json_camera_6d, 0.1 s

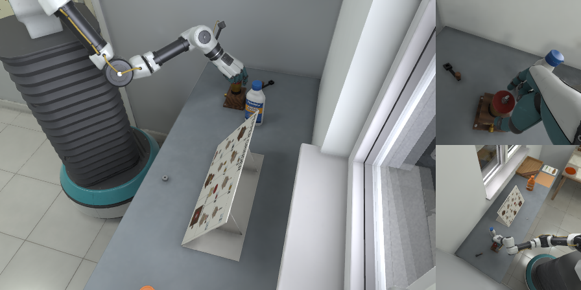R 70 -252 1226, 16 47 87, 85 38 -36, 39, tips 15 9 124, 15 83 126, 7 44 67, -10 41 58, -22 40 53. Base. Camera 873, -2 -66 -75
{"arm": {"position": [0.070, -0.252, 1.226], "rotation": [0.502, -0.795, 0.340, 0.851, 0.384, -0.359], "gripper": 0.039, "thumb": [0.015, 0.009, 0.124], "index": [0.015, 0.083, 0.126], "middle": [0.007, 0.044, 0.067], "ring": [-0.010, 0.041, 0.058], "little": [-0.022, 0.040, 0.053]}, "base": [0.000, 0.000, 0.000]}

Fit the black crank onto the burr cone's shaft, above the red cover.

{"arm": {"position": [0.070, -0.253, 1.226], "rotation": [0.502, -0.796, 0.340, 0.851, 0.383, -0.359], "gripper": 0.039, "thumb": [0.015, 0.011, 0.124], "index": [0.015, 0.084, 0.126], "middle": [0.007, 0.044, 0.072], "ring": [-0.010, 0.041, 0.063], "little": [-0.021, 0.039, 0.055]}, "base": [0.000, 0.000, 0.000]}
